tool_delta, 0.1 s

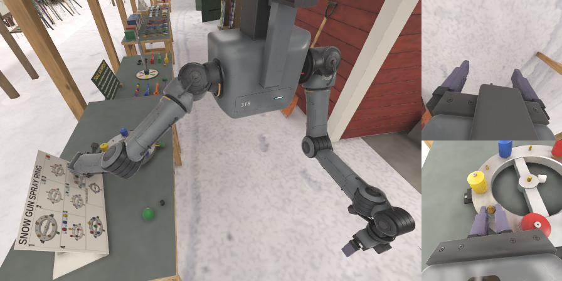R -585 781 706, -13 59 80, 99 0 16, 19. L 509 784 253, 0 100 0, -96 0 -28, 94. Base. Camera 832, -2 69 73, 100 3 0

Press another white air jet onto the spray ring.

R501500499500500500517 L500500501 B500500500
